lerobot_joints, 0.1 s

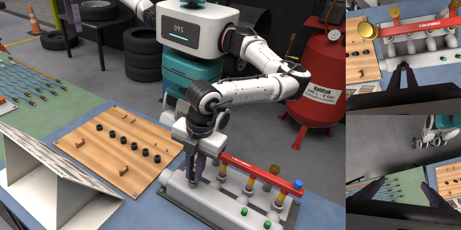R joints 166 73 -138 97 -69 114 -145, 349 -460 308, 0 0 -100, 26 97 0, 128. L joints 89 56 -82 78 88 -97 29, 522 398 119, 0 0 -100, -13 99 0, 17. Torso joints 386. Base. Camera 897 636 651, -61 -53 -60, -67 74 4
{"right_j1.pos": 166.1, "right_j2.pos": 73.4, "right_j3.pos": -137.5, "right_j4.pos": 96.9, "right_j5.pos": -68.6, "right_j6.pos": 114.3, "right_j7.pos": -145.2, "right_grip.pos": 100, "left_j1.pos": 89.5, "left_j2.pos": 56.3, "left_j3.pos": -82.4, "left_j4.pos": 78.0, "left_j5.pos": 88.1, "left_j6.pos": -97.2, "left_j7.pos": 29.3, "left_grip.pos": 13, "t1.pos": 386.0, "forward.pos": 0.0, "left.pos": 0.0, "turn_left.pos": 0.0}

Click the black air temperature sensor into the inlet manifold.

{"right_j1.pos": 166.0, "right_j2.pos": 73.3, "right_j3.pos": -137.5, "right_j4.pos": 96.8, "right_j5.pos": -68.5, "right_j6.pos": 114.2, "right_j7.pos": -145.2, "right_grip.pos": 100, "left_j1.pos": 88.4, "left_j2.pos": 56.4, "left_j3.pos": -82.5, "left_j4.pos": 78.1, "left_j5.pos": 87.8, "left_j6.pos": -96.0, "left_j7.pos": 29.3, "left_grip.pos": 0, "t1.pos": 386.0, "forward.pos": 0.0, "left.pos": 0.0, "turn_left.pos": 0.0}
